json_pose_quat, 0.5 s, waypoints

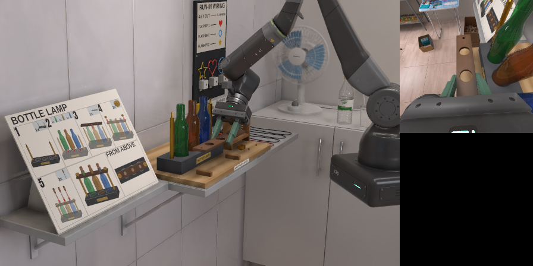R 516 -171 104, 49 50 -72, 71 -70 0, 43. Camera 1042 1489 586, -26 -93 -26, -97 26 2
{"arm": {"position": [0.516, -0.171, 0.104], "rotation": [0.145, -0.855, -0.359, -0.347], "gripper": 0.043}}

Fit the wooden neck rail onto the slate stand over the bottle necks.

{"arm": {"position": [0.523, -0.177, 0.235], "rotation": [0.145, -0.854, -0.359, -0.347], "gripper": 0.034}}
